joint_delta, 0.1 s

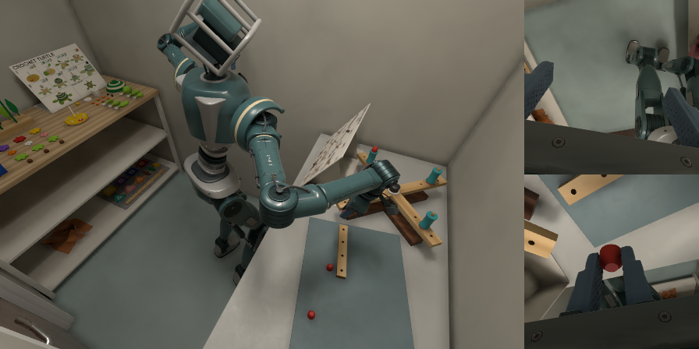R joints 87 124 -89 112 -77 97 54, 158 -530 186, -10 24 -96, -92 -40 0, 20. L joints 154 85 -119 125 -65 115 -136, 284 362 351, 1 1 -100, -1 -100 -1, 110. Torso joints 433. Base. Camera -358 -762 865, 43 56 -71, 79 -61 0

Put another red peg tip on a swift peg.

R511415526508517514590492 L500499501499501500500500 B500500500
